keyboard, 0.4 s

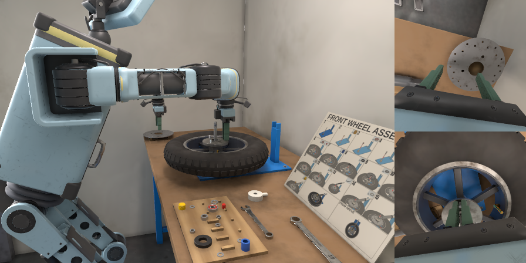R 110 306 1113, 1 100 -1, 14 -1 -99, 7. L -226 363 1584, -3 100 5, -25 -6 97, 78. Base. Camera 449, 0 25 97, 100 2 0

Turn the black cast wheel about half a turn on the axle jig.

R> w2 q3 x7
